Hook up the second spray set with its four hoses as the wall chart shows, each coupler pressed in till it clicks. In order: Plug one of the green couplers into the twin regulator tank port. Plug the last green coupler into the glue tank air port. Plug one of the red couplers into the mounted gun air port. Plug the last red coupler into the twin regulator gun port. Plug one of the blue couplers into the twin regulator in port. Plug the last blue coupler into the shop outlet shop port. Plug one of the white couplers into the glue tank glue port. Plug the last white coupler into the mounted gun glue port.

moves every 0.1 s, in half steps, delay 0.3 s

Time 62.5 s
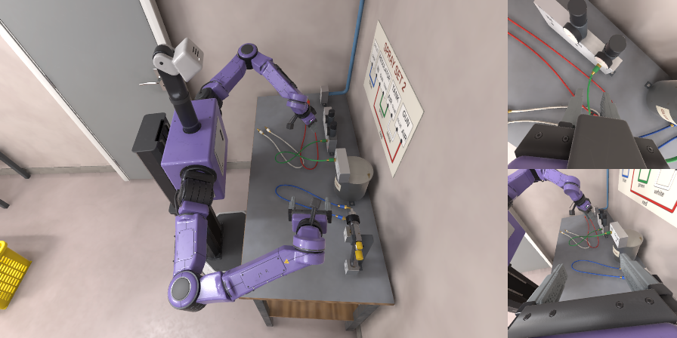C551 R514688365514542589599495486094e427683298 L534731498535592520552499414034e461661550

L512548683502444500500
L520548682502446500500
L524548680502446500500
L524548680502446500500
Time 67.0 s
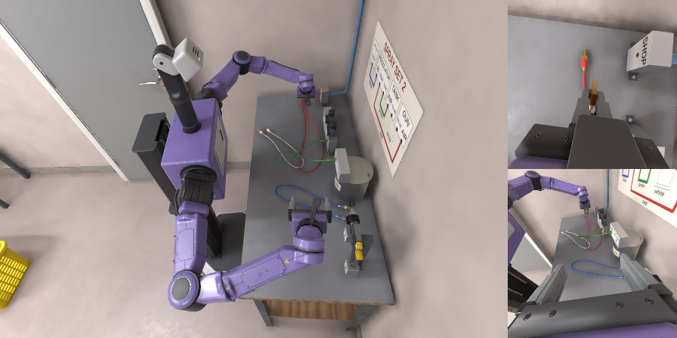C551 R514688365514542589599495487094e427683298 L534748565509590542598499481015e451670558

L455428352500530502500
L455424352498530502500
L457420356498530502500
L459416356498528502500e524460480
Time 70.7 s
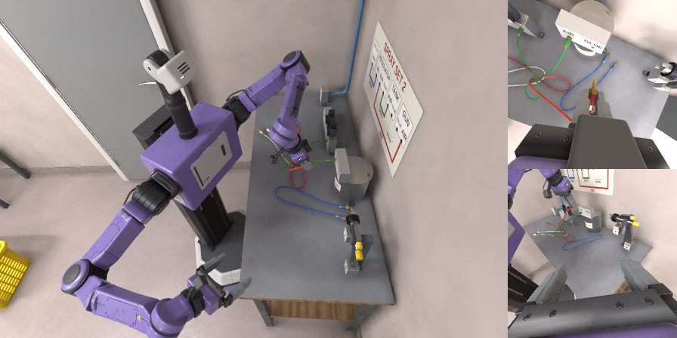C551 R451688311566542562570496429094e337684313 L518700405540591505512500401015e518643481

B500500469
B500500481
R504500502
L503500503
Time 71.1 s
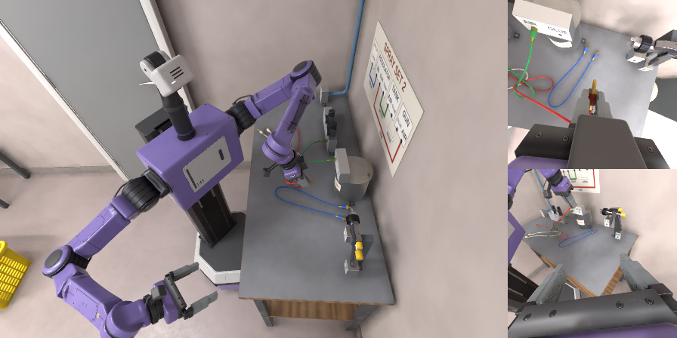C551 R433688306574542552560495420094e323684322 L513700389541591499498500400015e523643466

hold
L501500501500498500500
hold
hold
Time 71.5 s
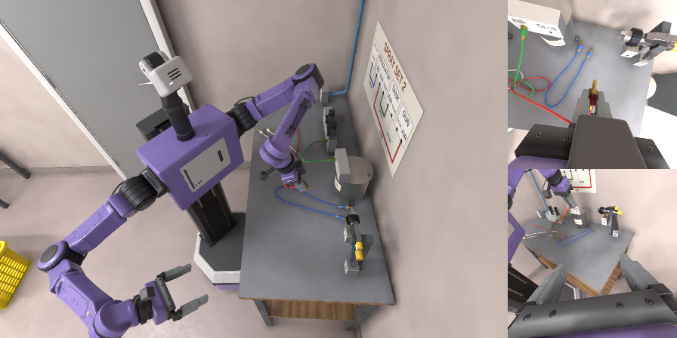C551 R431688305575542551558495418094e322683323 L512700387541591498495500400015e523643465

hold
hold
L499516490
L500534476
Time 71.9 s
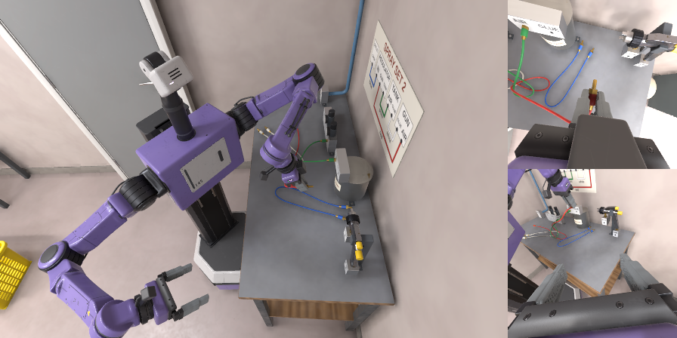C551 R431688305575542551558495419094e322683323 L512700387541591499496500400015e523643465

L499562457
L501586439
L503608424500502500500
L507624413
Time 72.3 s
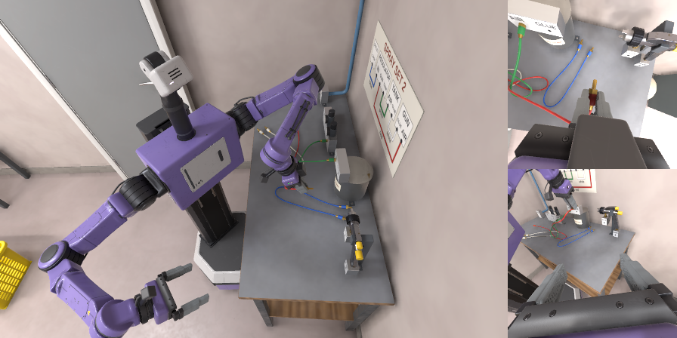C551 R431688305575542551558495419094e322683323 L512703385541591499496500400015e524644463

L514634406497502500500
L523636403e501578404
L534636404e497586411
L544630406497502500500
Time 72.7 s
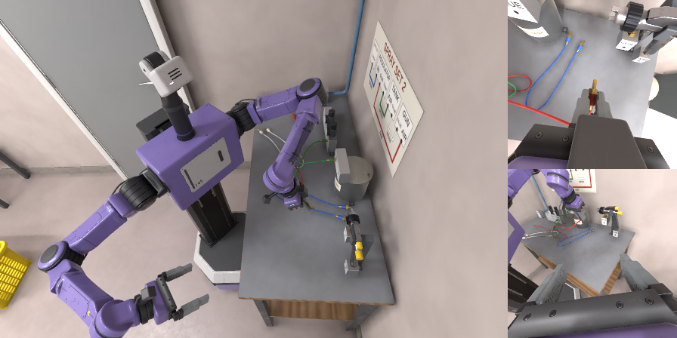C551 R431688305575542551558495418094e322683323 L513722372541591500496502400015e525651445

L549620414
L550604424497504500500
L542582442
L532558457
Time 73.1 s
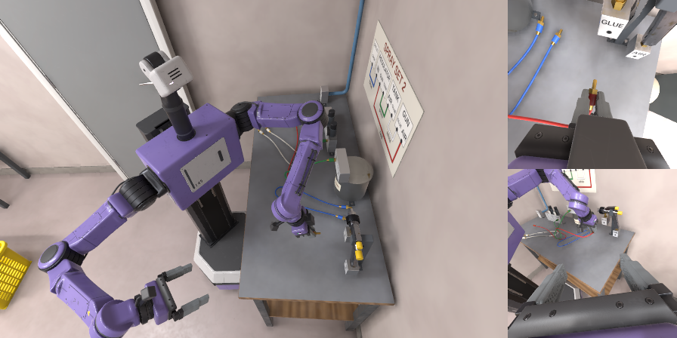C551 R431688305575542551558495418094e322683323 L518741358541591499496501400015e524661434

L521534475
hold
hold
hold
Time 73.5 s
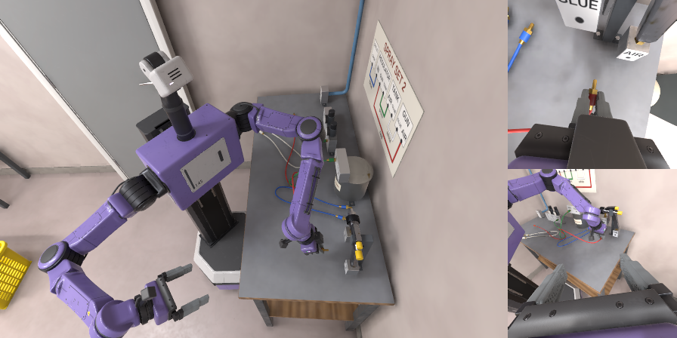C551 R431688305575542551558495418094e322683323 L525754349541591498494501400015e522671426

L500500500
hold
hold
hold
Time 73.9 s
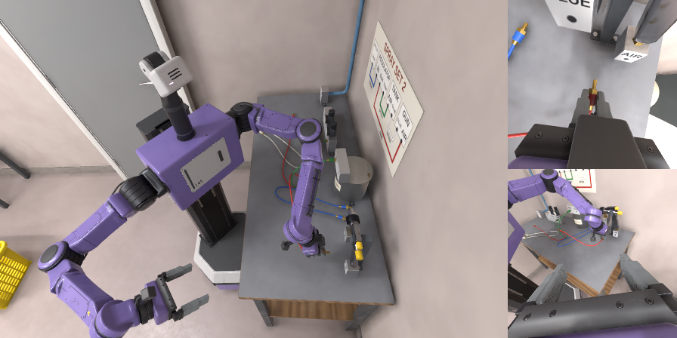C551 R431688305575542551558495419094e322683323 L526755348541591497494500400015e521672425

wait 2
L508502485
L515504470
L526508449
L531512436
L538512435
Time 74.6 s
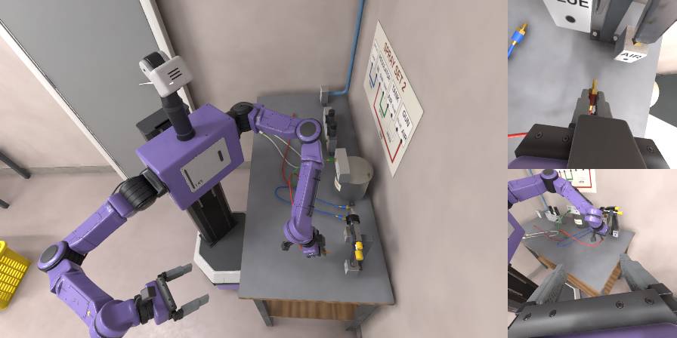C551 R431688305575542551558495419094e322683323 L527756347541591498494500400015e521673423

L541508444
L540506464
L536502480
L530502491
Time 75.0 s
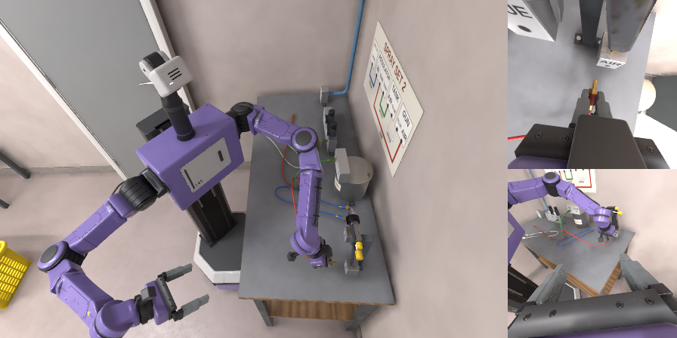C551 R431688305575542551558495418094e322683323 L532757337541591498494501400015e515677416

L529498496
L526498498
L523498498
L518500499
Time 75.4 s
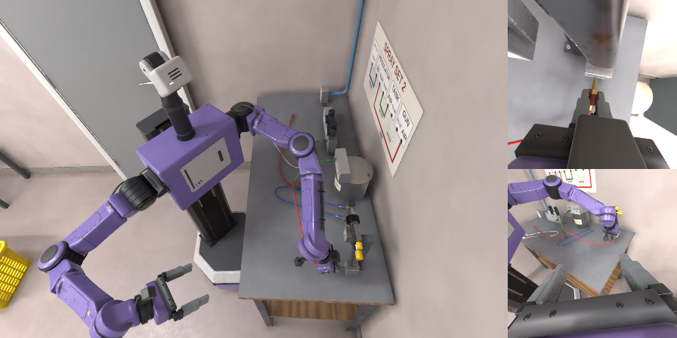C551 R431688305575542551558495419094e322683323 L537758334541591498494500400015e514679414

hold
hold
hold
hold
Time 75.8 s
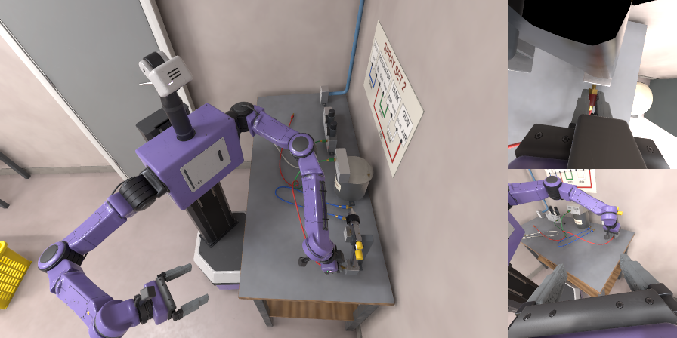C551 R431688305575542551558495419094e322683323 L540758334540591498494500400015e514679414

hold
hold
hold
hold
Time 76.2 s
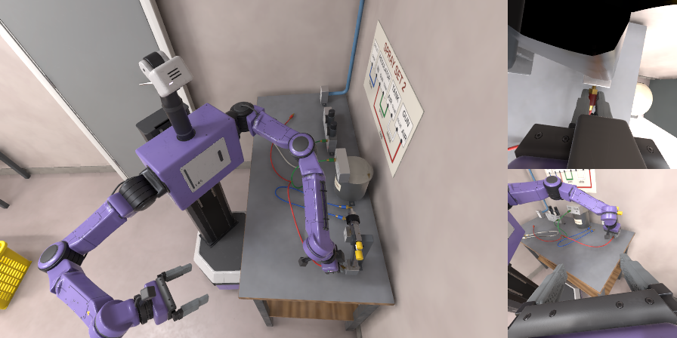C551 R431688305575542551558495419094e322683323 L540758334541591498494500400015e514679414

hold
hold
L510500499
L517500498
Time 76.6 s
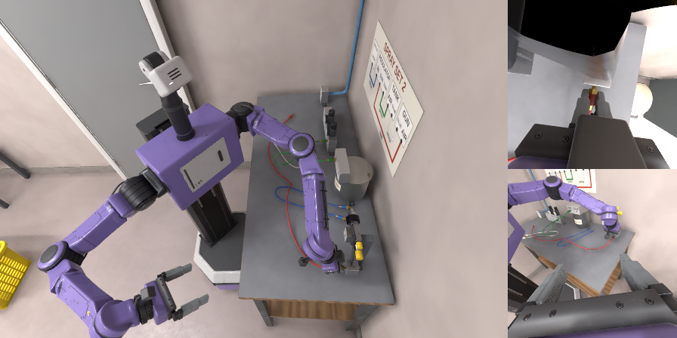C551 R431688305575542551558495419094e322683323 L540758334541591498494500400015e514679415

L520500498
L524500497
L527500497
L530500497
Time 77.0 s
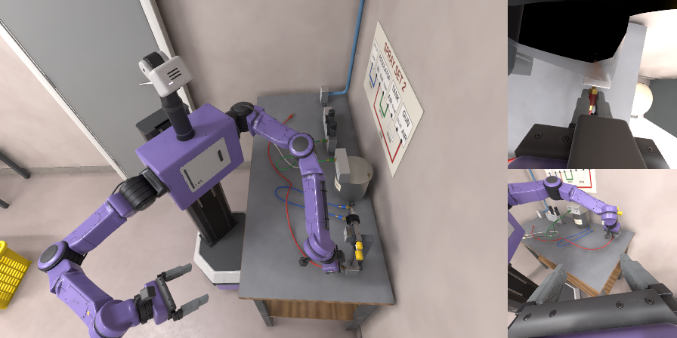C551 R430688305575542551558495419094e322683323 L540758334540592498494500400015e514680414

hold
hold
hold
hold
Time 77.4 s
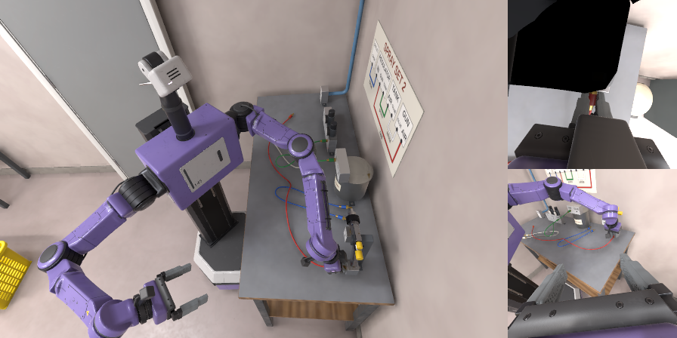C551 R430688305575542551558495419094e322683323 L541758334539592498494501400015e514680414

hold
L510500499
L500500500
L494500500
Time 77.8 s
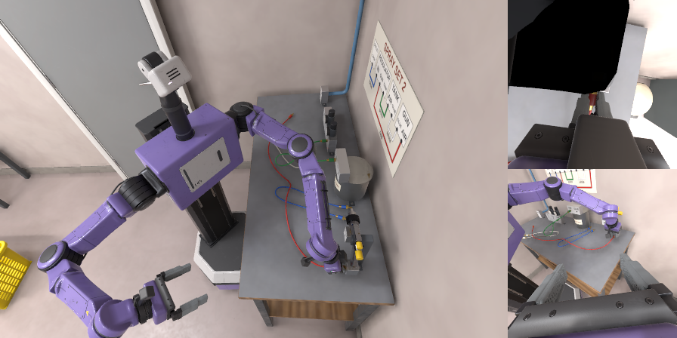C551 R430688305575542551558495419094e322683323 L541758334539592498494501400015e514680414

L492500500
hold
hold
hold
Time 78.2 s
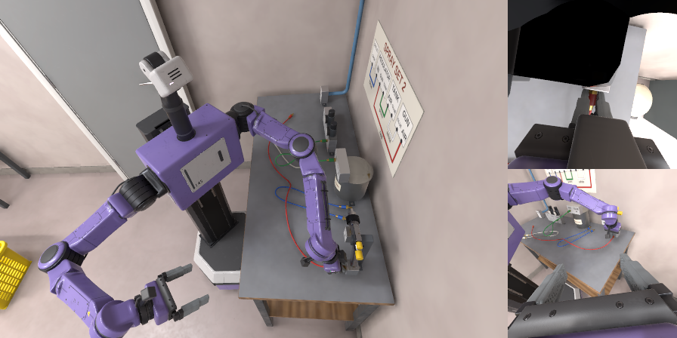C551 R431688305575542551558496419094e322683323 L541758334541591498494500400015e514680414

L493500498501502501519
L494500500
L497498500
L501496501
L494484503
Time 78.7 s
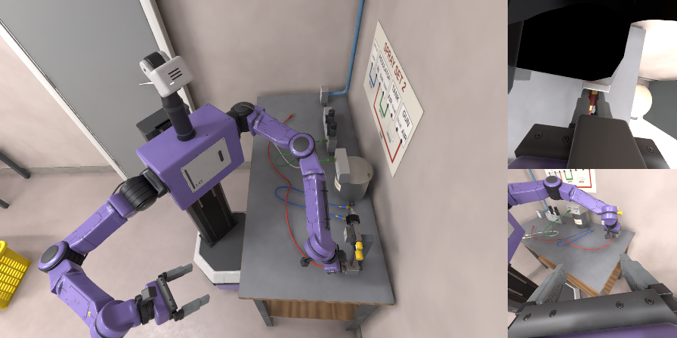C551 R431688305575542551558496419094e322683323 L541758334541591498494500400020e514679414

L481466506
L465436518e521458529
L454414539e531438542
L456402576e548428576
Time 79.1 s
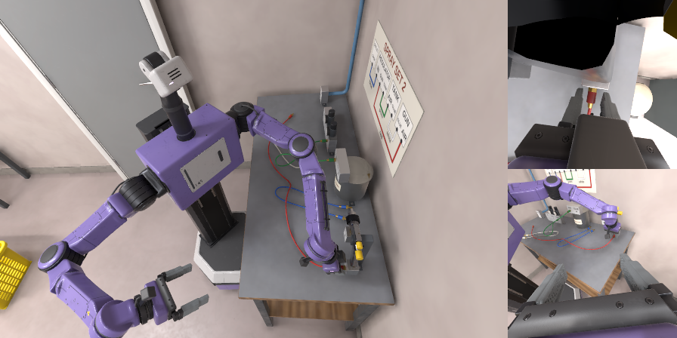C551 R431688305575542551558496419094e322683323 L540757334541591498493500400034e514678415

L463402610e554418603
L473406636500500503500
L479408649
L489408654501500504500
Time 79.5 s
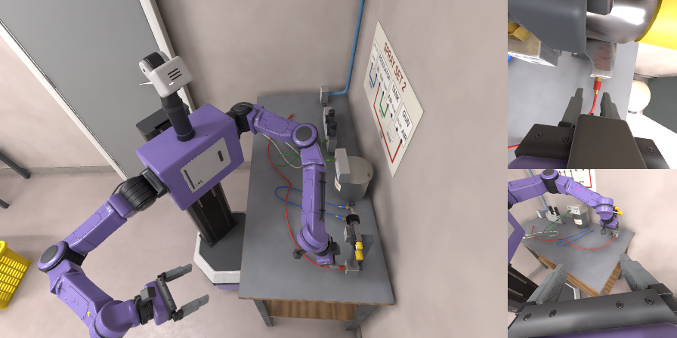C551 R431688305575542551558496419094e322683323 L535746339541591497493500400034e518671420

L499408656
L513410653503500503500
L526410653503502503500
L540412650
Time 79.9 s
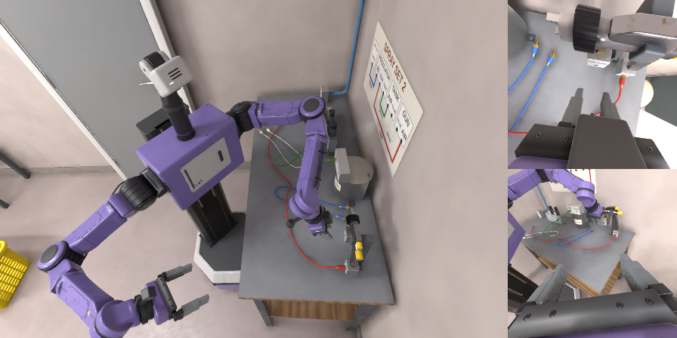C551 R431688305575542551558495419094e322683323 L531729364540592496492499400034e527657448

L550414647
L552420634503500503500
L549428621e471532625
L540442597e475534591
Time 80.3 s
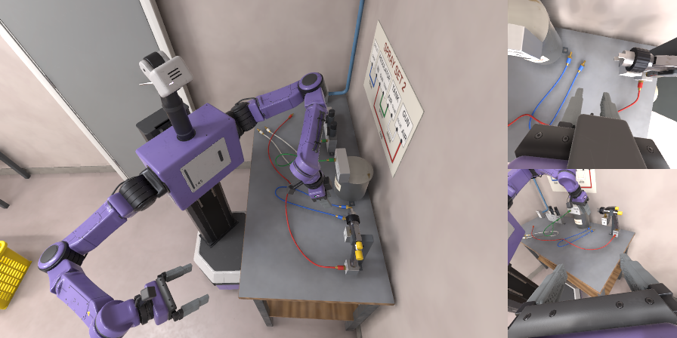C551 R431688305575542551558495419094e322683323 L535715387539592495491499400034e527653475

L531458572504500502500
L518476543
L509488522
hold
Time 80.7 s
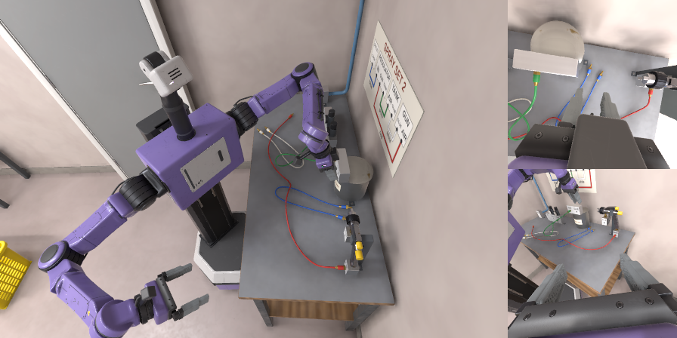C551 R431688305575542551558495419094e322683323 L543703406538592495491499400034e522658493

hold
hold
hold
B500500503
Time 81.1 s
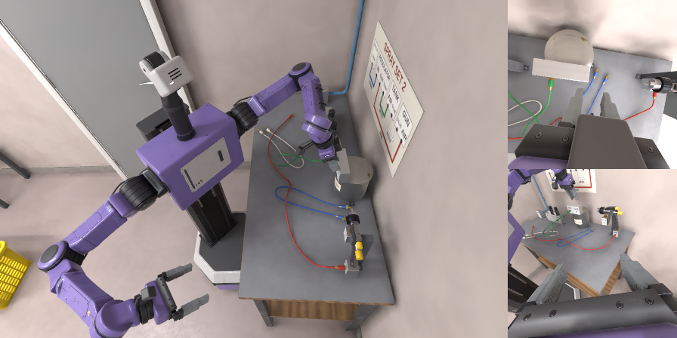C551 R431688305575542551558495419094e322683323 L544701410537593497491500400034e522659495

B500500512
B500500525
L501500501 B500500540
R504500502 L503500503 B500500552
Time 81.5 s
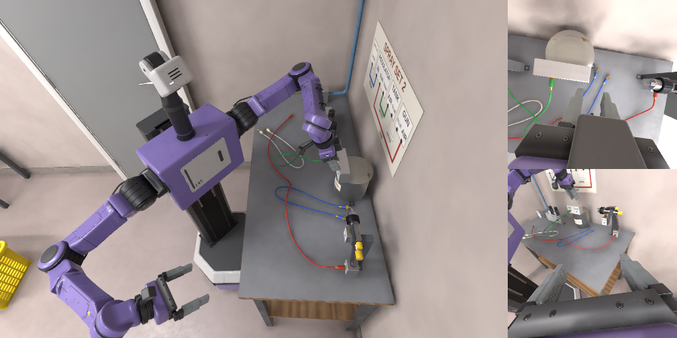C551 R431688305575542551558495419094e322683323 L544701410538593497491500400034e521659495

L504500505 B500500563
R504500502 L501500504 B500500570
B500500576
B500500580
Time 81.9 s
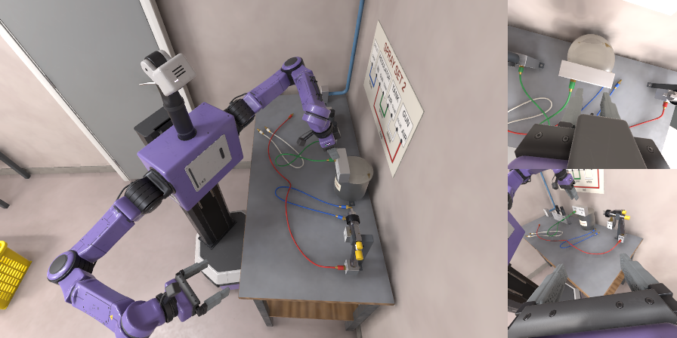C551 R449688311567542561569495428094e339683312 L546701431538593503505501400034e511659512

L499500503 B500500582
B500500580
B500500575
B500500569
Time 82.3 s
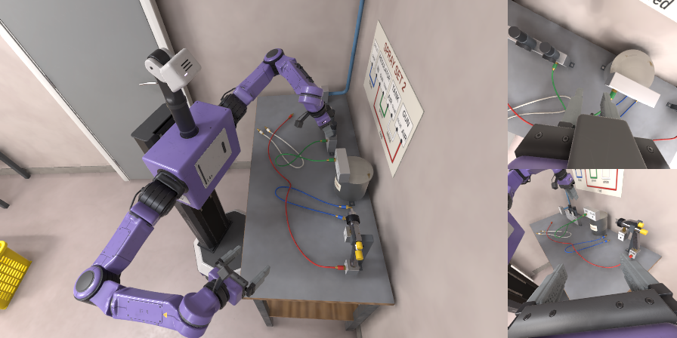C551 R475688324551542575583496445094e367683301 L542701463536593511527500404034e490659534

L499500498 B500500560
B500500550
B500500537
R498500498 B500500524
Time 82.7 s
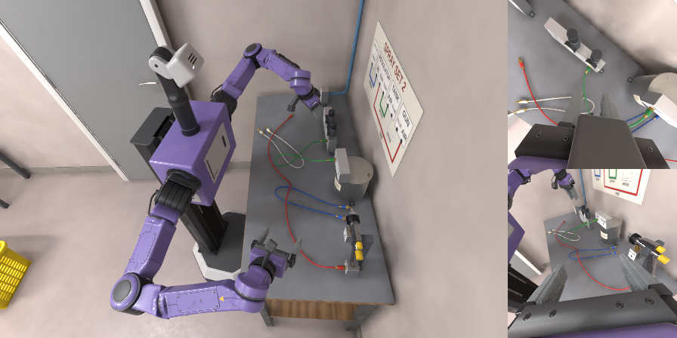C551 R495688341536542583593496463094e393683296 L533701490533593517546500411034e468660549

L502498496 B500500511
R498500496
R498500496
L500500498
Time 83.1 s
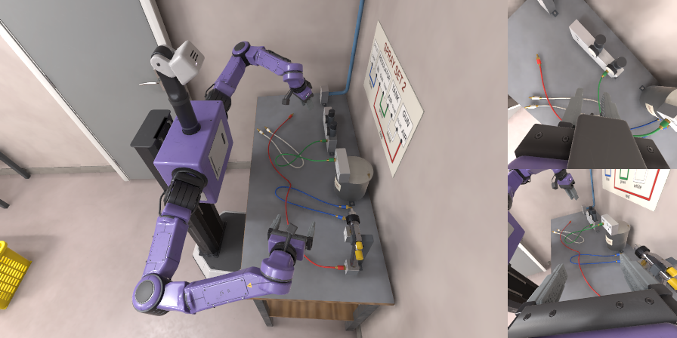C551 R502688348529542586595496470094e404683296 L529701500532593520553500415034e459659554

hold
hold
L500500500
hold
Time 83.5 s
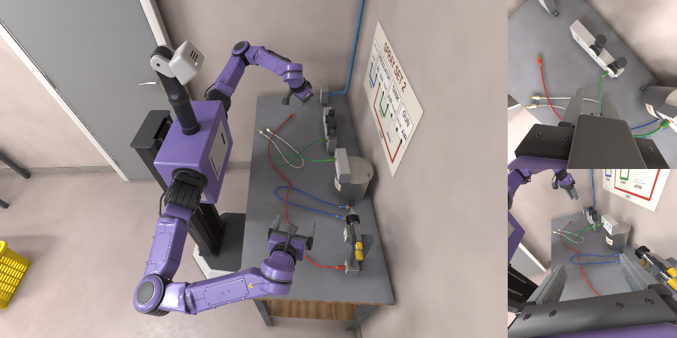C551 R501688348529542586595495470094e404683296 L529701499532593520553500415034e459659554

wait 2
L506498503500498496500
L519496506499496490500
L535492511498492480500
L552486515495490470500
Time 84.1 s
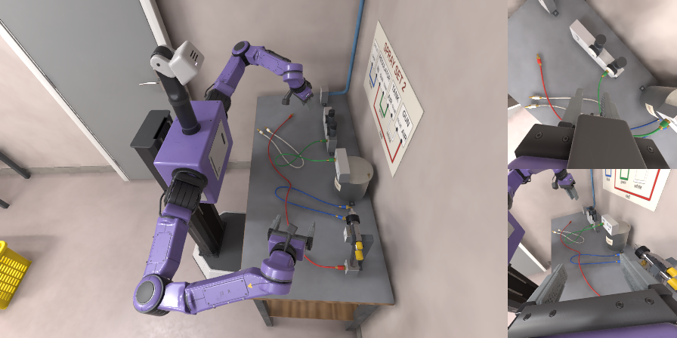C551 R501688348529542586595495470094e404683296 L529701499532593520553500415034e459659554

L566478520494486458500
L581470525491484449500
L591460526488484441500
L599446529483484431500
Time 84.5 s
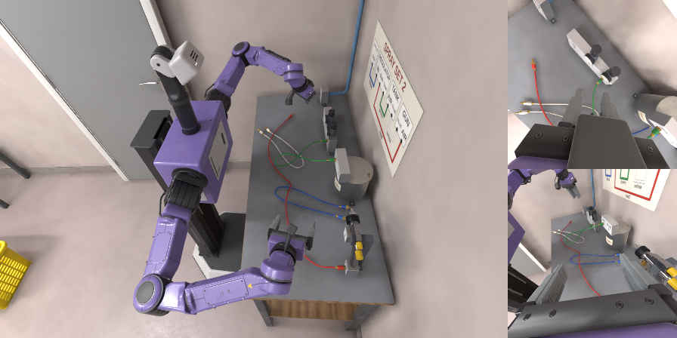C551 R501688347529542586595495470094e404683296 L536699501543588520557491418034e459660554

L603432528481486423500
L601418529478490418500
L595406525474494414500
L584394518472502412500
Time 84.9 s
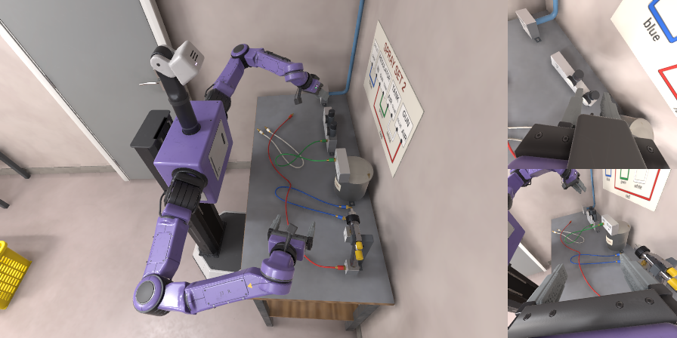C551 R501688348529542586595495470094e404683296 L551692506569570520556466425034e456664556

L567388508469512410500
L550386495470522412500
L527394483472534418500
L507408467475546428500
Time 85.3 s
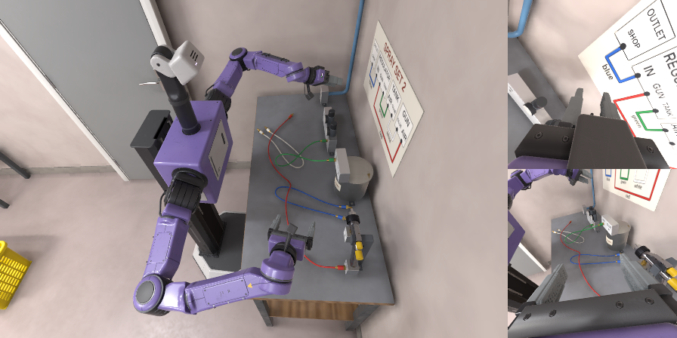C551 R501688348529542586595495470094e404683296 L565677509593534513534434433034e453669558

L486432453480556440500
L468462441488564455500
L454500434495570470500
L443540431505572489500
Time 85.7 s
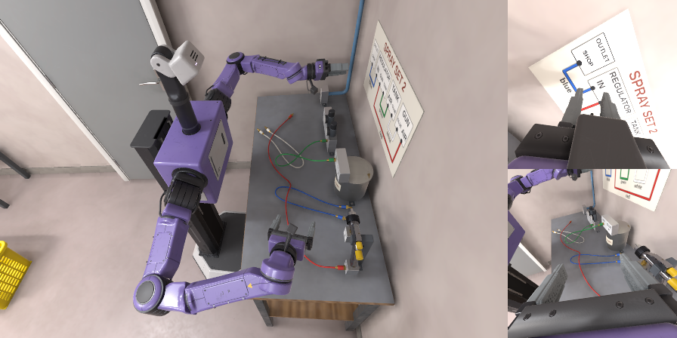C551 R501688348529542586595495470094e404683296 L569661506599494491490419442034e447675560

L438580436513570509500
L435620446521564526500e456548502
L435654466528554544500e456546500
L435684490535542557500e456546498
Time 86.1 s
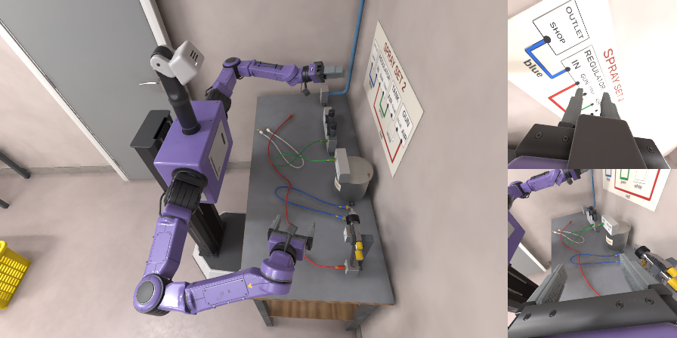C551 R501688348529542586595495470094e404683296 L561664495588483456461421452034e441682561

L436708520543526570500e457542496
L437720552548510578500e459542494
L435720582550494582500e457536494
L434714611552478581500e459530494
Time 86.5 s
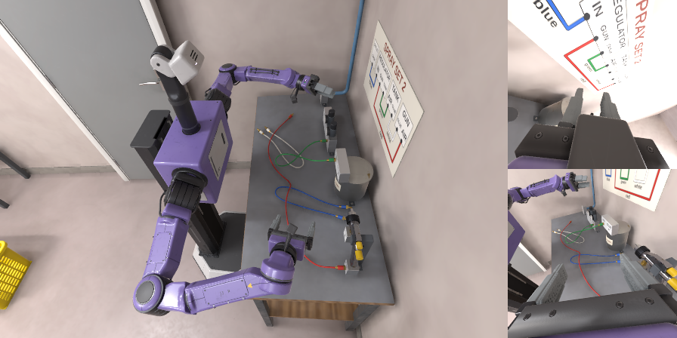C551 R501688348529542586595495470094e404683296 L552685491576508435466420451034e435688561

L430700633554466579500e461526494
L426678650555456573500e463526491
L425652660554448565500e467524491
L423628664554444557500e469524491
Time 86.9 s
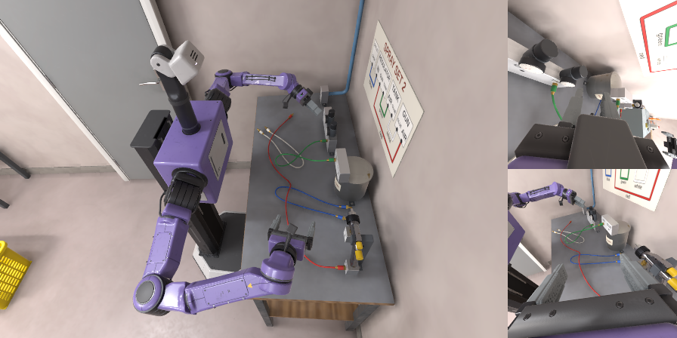C551 R501688348529542586595495470094e404683296 L540723506562559448506431428034e427696560

L423602660551442549500e473520490
L424578652550444541500e475520490
L427558639547446532500e477512492
L433542623543450526500e481510494
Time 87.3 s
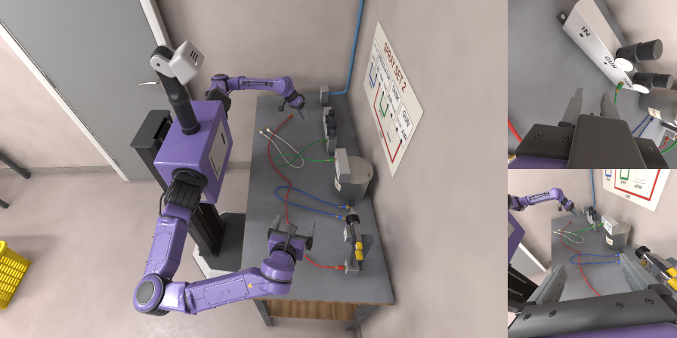C551 R501688348529542586595495470094e404683296 L530744528549585480541457420034e422699559

L441526604538456519500e483510494
L450516585532464515500e487512493
L460508566525472510500e491508495
L472504545519480508500e494504499
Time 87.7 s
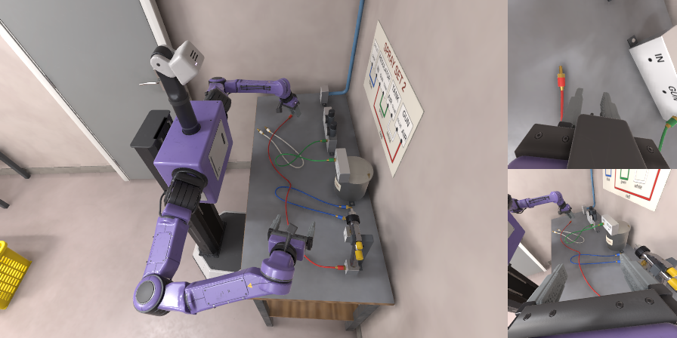C551 R501688348529542586595495470094e404683296 L518754551533593517571488431034e417702557

L484502526
hold
hold
hold
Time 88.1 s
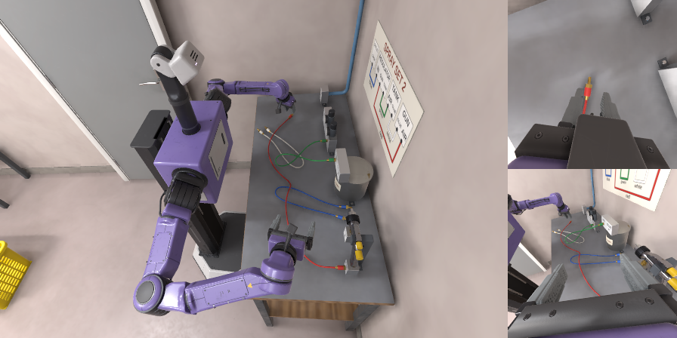C551 R501688348529542586595495470094e404683296 L512755560525592531580499439034e416704556

hold
L500516500502500500500
L500532502
L498548502
L498556502502502498500
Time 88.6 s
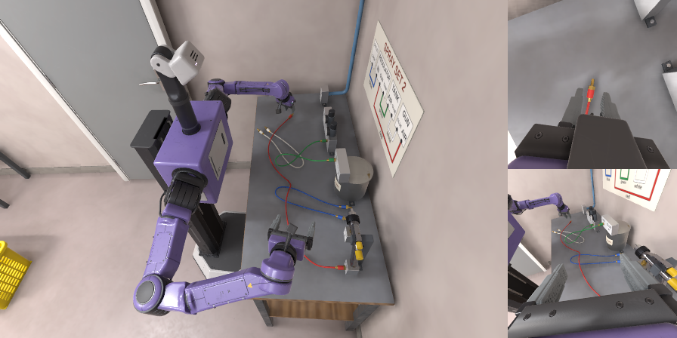C551 R501688348529542586595495470094e404683296 L512755560524591532580500440034e416703556

L498556502
L500550502e500510496
L500534500
hold
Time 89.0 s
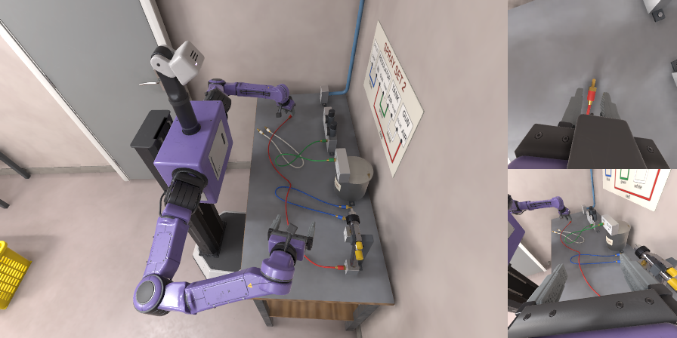C551 R501688348529542586595495470094e404683296 L512763561525591533580500440034e416703556

hold
hold
hold
L500500500500500500466
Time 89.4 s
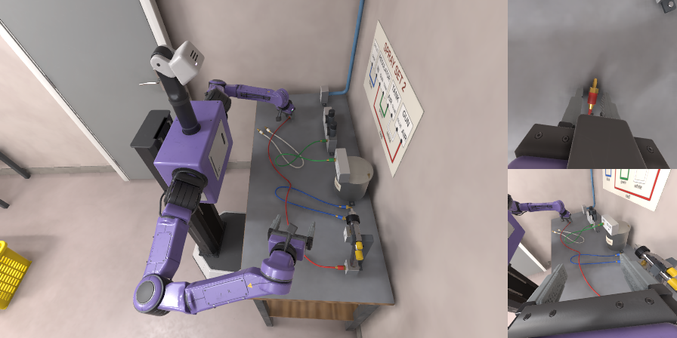C551 R501688348529542586595495470094e404683296 L512768561525591533580500439034e416704556

hold
hold
hold
hold
hold
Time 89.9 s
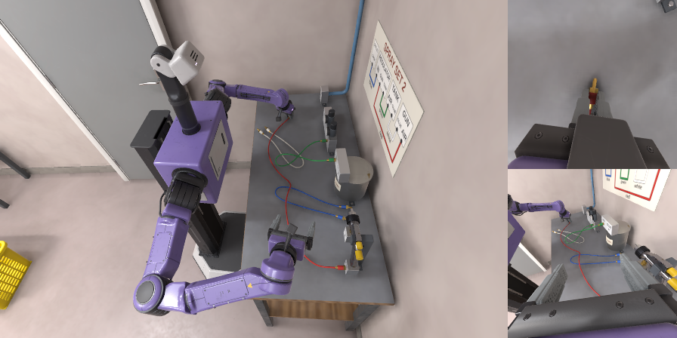C551 R501688348529542586595495470094e404683296 L512768561525591533580500439014e416705556

L500480500
L502456496
L510426477502508502500
L524406454502520504500e523480512
L554396431505540506500e554468519
L582396416505558508500
